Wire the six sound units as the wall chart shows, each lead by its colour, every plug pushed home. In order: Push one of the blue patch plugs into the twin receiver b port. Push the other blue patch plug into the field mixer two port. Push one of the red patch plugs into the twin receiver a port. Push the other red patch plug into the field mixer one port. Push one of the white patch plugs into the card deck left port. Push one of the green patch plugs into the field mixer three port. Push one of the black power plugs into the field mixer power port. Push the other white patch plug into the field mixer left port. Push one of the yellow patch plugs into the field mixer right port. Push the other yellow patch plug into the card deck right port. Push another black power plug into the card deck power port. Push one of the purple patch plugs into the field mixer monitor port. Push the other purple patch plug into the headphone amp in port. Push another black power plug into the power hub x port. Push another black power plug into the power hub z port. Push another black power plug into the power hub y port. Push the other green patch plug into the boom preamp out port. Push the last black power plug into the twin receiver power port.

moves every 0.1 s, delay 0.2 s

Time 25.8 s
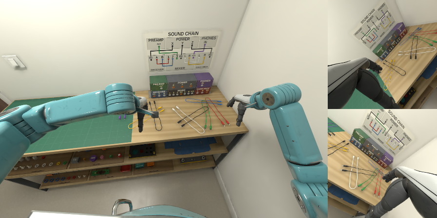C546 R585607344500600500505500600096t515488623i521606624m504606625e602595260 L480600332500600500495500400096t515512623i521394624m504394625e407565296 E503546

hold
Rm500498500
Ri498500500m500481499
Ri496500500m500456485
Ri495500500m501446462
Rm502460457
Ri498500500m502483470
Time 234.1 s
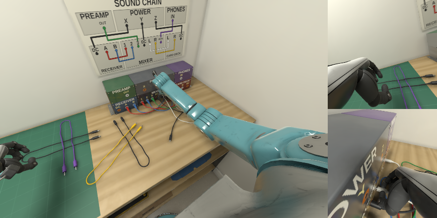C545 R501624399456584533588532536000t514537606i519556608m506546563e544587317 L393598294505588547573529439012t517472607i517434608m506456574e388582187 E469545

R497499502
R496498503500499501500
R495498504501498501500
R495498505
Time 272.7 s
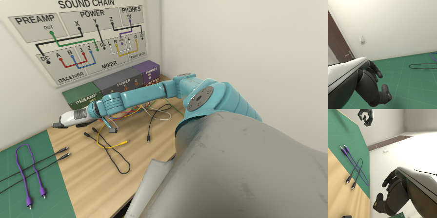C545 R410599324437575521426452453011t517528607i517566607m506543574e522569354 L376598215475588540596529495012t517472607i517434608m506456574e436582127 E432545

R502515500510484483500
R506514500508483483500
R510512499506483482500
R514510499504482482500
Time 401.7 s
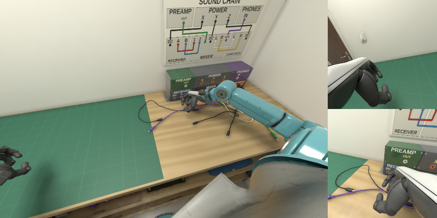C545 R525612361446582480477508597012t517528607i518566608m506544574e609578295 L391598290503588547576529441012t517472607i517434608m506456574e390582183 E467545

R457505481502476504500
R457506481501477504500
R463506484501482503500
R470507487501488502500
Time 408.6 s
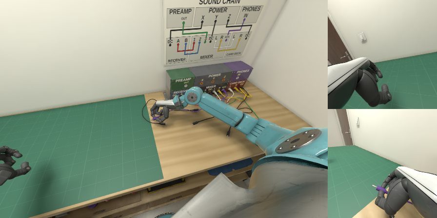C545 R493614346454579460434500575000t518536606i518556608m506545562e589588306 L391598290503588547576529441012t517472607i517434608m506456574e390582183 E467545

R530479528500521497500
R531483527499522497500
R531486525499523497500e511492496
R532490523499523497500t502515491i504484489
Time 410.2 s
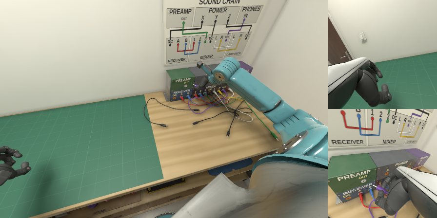C545 R549595384454586521559512580000t518536606i519556607m506545562e604575303 L391598290503588547576529441012t517472607i517434608m506456574e390582183 E467545

R541501508497523499500e503494502
R543502507497522500500t504525482i506476481e502495501
R545502507497521500500
R547503508497520500500
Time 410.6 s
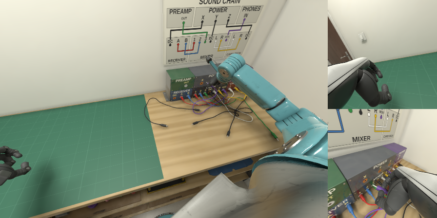C545 R567596388464588531582514555000t518536606i519556607m506545562e605574303 L391598290503588547576529441012t517472607i517434608m506456574e390582183 E467545

R549503510497519500500
R552504512498515500500t503526481i506475480
R554506515499510500500
R554509521e503489504
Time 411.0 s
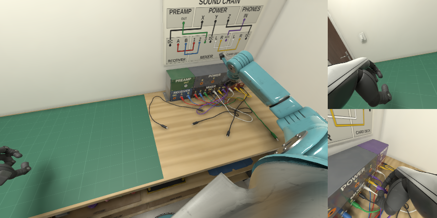C545 R587597392473589537595517527000t519536606i519556607m506545562e606573304 L391598290503588547576529441012t517472607i517434608m506456574e390582183 E467545

R551510526e500486510
R542510526
R531509524
R520506519501500499500
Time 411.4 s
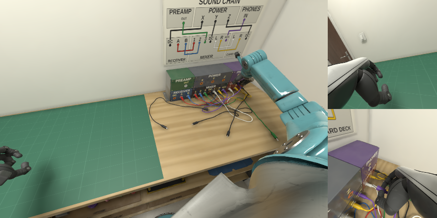C545 R610601400476589538597518518000t518536606i519556607m506545562e606568306 L391598290503588547576529441012t517472607i517434608m506456574e390582183 E467545

R512504513
R507503508
R504501505t503523483i505477482
Rt503520487i505480486m500501498
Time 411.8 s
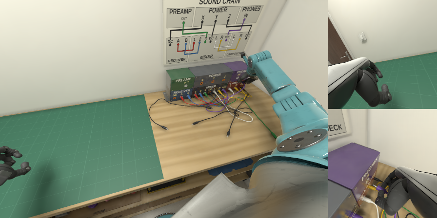C545 R621604408476589538597518518000t518536606i519556607m506545562e602565312 L391598290503588547576529441012t517472607i517434608m506456574e390582183 E467545

R500500501t502516490i503483489
Rt502513493i503487492
Rt501512493
Rm500500501
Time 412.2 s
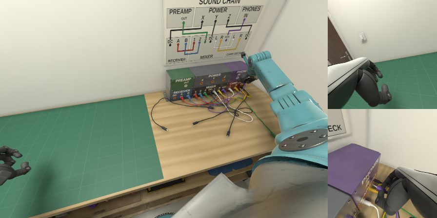C545 R622604409476589538597518518000t518536606i519556608m506546561e601565313 L391598290503588547576529441012t517472607i517434608m506456574e390582183 E467545

hold
hold
R500501503
R499502505
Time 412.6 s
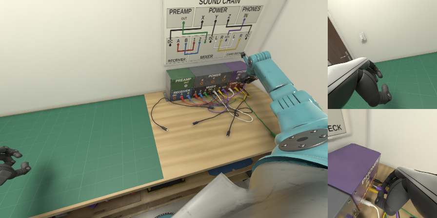C545 R622604409477589539597518518001t518535606i519556608m506546561e601565313 L391598290503588547576529441012t517472607i517434608m506456574e390582183 E467545

R497501506
R498500506
R499500505
R499500503
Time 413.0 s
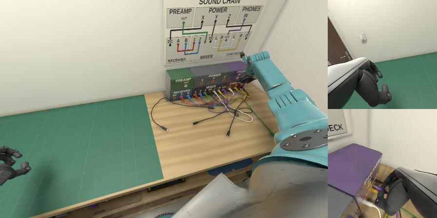C545 R622604411477589538597518518001t518535606i519556608m506546561e599565315 L391598290503588547576529441012t517472607i517434608m506456574e390582183 E467545

R499500503
R499500503
R499499502
R500499501
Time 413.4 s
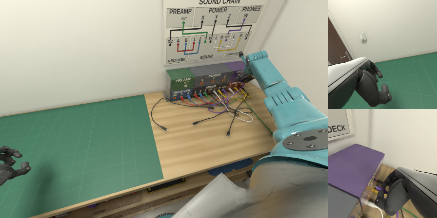C545 R621604413477589538597518518001t518535606i519556608m506546561e597564317 L391598290503588547576529441012t517472607i517434608m506456574e390582183 E467545

R501498501m500499501
R500498502
hold
Rt502516491i503485490
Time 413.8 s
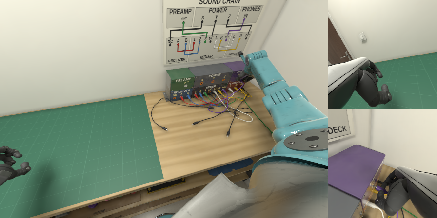C545 R621604413476589538597518518000t518535606i519556608m506545562e596564318 L391598290503588547576529441012t517472607i517434608m506456574e390582183 E467545

Rt503519489i504482488
Rt503522486i504480485
Rt504524484i505478483
Rt504526481i506476480
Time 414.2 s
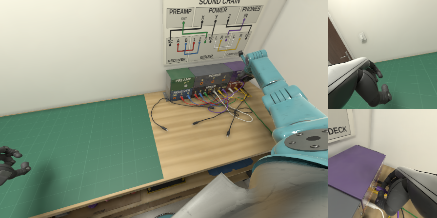C545 R621604414477589538597518518000t518535606i519556608m506545562e596564318 L391598290503588547576529441012t517472607i517434608m506456574e390582183 E467545

Rt504527480i506475479
R500499501
R500499503500501500500
R499499505500503500500
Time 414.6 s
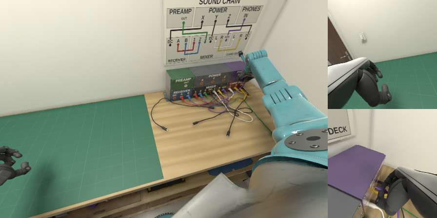C545 R621604414477589538597518518000t518536606i519556607m506545562e596564318 L391598290503588547576529441012t517472607i517434608m506456574e390582183 E467545

R497499505500503500500
R497499505
R497498505500501500500
R496498506
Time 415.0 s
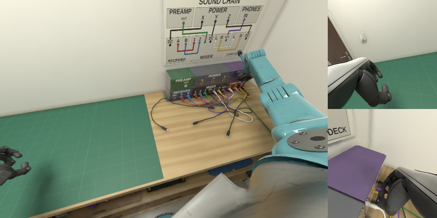C545 R620604415478590539597518515000t517536606i519556607m506545562e593563320 L391598290503588547576529441012t517472607i517434608m506456574e390582183 E467545

R496499506
R495499507
R495499508
R495499509
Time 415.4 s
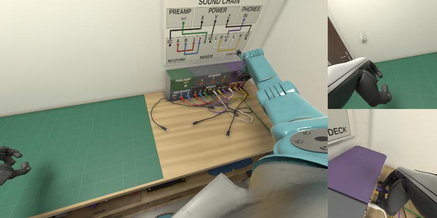C545 R620604416479590538597517514000t516536606i519556607m506545562e591562322 L391598290503588548576529441012t517472607i517434608m506456574e390582183 E467545

hold
hold
R498499502
R500500500
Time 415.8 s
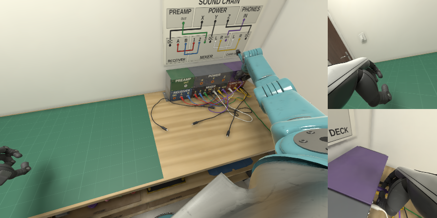C545 R620604417479590538598517514000t516536606i519556608m506545562e589561324 L391598290503588548576529441012t517472607i517434608m506456574e390582183 E467545

R500500500
hold
hold
R500500500
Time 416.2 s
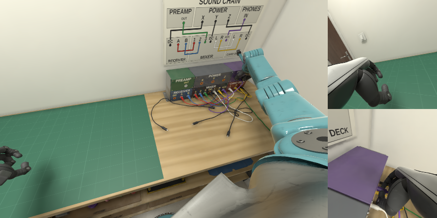C545 R620604417478590539597517514000t516536606i519556607m506545562e591562322 L391598290503588547576529441012t517472607i517434608m506456574e390582183 E467545

Rt507527480i506475480
hold
hold
hold
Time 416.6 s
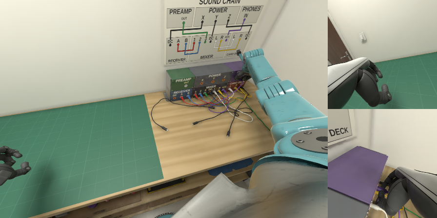C545 R620604416478590539597517514000t517536606i519556608m506545562e591562322 L391598290503588547576529441012t517472607i517434608m506456574e390582183 E467545

hold
hold
hold
Rt504520487i504481487
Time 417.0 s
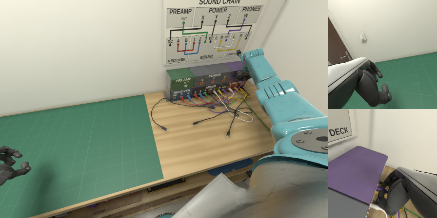C545 R620604416478590539597517515000t517536606i519556608m506545562e591562322 L391598290503588547576529441012t517472607i517434608m506456574e390582183 E467545

R501499501t501506497i501494497
R502497499t500499500i500500501
R502494496i500500499
R504489492t500500499i500500499
R506485488t500499499i500501499
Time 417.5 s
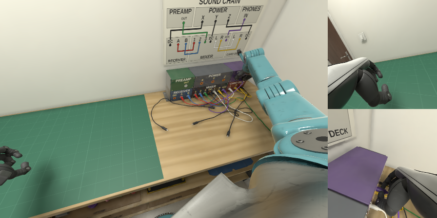C545 R621603416478590539597517515002t517534607i518557609m506545562e591562322 L391598290503588547576529441012t517472607i517434608m506456574e390582183 E467545

R508481482t500495500i499506500m500500501
R508481479t500493501i499509500m500499506
R505487486t500495500
Rm500500506
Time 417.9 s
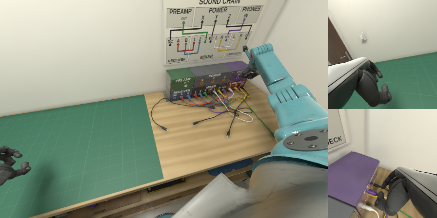C545 R623597411478589539597517514004t517533606i518559608m506545563e599562317 L391598290503588547576529441012t517472607i517434608m506456574e390582183 E467545

Rm500500506
Rm500500505
hold
Rm500500502e494507502
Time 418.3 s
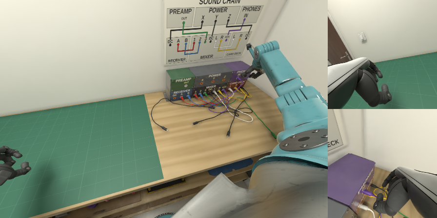C545 R624594408478590539597517514012t517528606i518566608m506544572e603561313 L391598290503588547576529441012t517472607i517434608m506456574e390582183 E467545

R500500500e488514505
Re485516506
Re483514507
Re481513508
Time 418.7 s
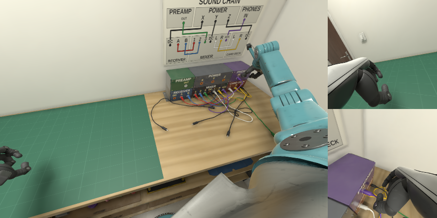C545 R624594408478589539597518515012t517528606i518566608m506543574e600564314 L391598290503588547576529441012t517472607i517434608m506456574e390582183 E467545

Re484509507
R500501500
R501500500500501499500
hold
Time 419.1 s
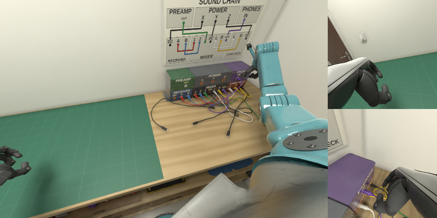C545 R624594408478589539597518515012t517528606i518566608m506543574e593570317 L391598290503588547576529441012t517472607i517434608m506456574e390582183 E467545

hold
R499500499
R500499493499499500500
R499499487498497500500
